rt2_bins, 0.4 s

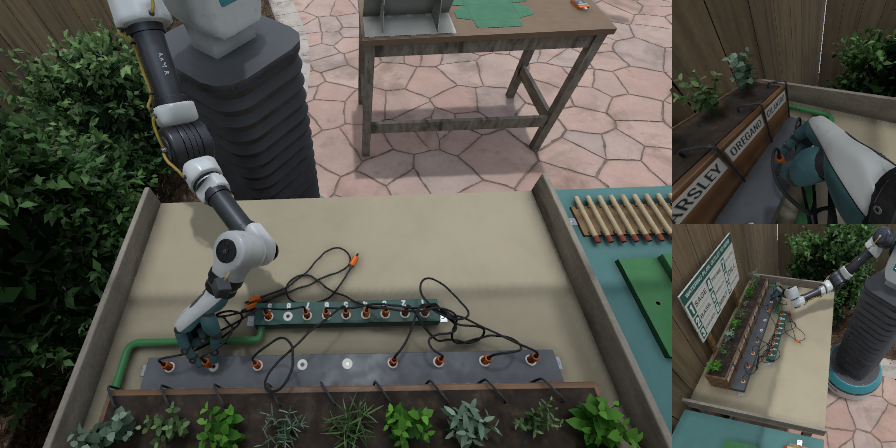R 501 -576 73, 51 -42 -75, -63 -78 1, 2, tips 15 36 125, 16 61 126, 7 45 64, -10 42 57, -21 41 52. Base. Camera 818 -522 758, -39 41 -83, 77 64 -4

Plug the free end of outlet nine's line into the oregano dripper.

0 129 127 123 128 128 128 255 128 128 128 128 128 128 128 128 128 128 128 128 128 128 128 128 128 128
